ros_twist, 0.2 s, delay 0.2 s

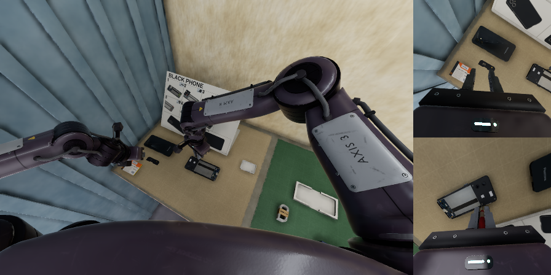R 458 79 907, 0 0 -100, 64 77 0, 10. L 404 322 971, 45 4 -89, 9 -100 0, 30. Base. Head 5 54. Camera 128 10 1512, 58 5 -81, 9 -100 0

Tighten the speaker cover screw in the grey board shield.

right_twist: {linear: {x: 0.002, y: -0.004, z: -0.002}, angular: {x: -0.02, y: -0.01, z: -1.83}}
right_gripper: {position: 0.000}
left_twist: {linear: {x: -0.002, y: -0.001, z: 0.001}, angular: {x: 0.00, y: 0.00, z: 0.00}}
left_gripper: {position: 0.030}
cmd_vel: {linear: {x: 0.000, y: 0.000}, angular: {z: 0.00}}
head: {pan: 0.00, tilt: 0.00}
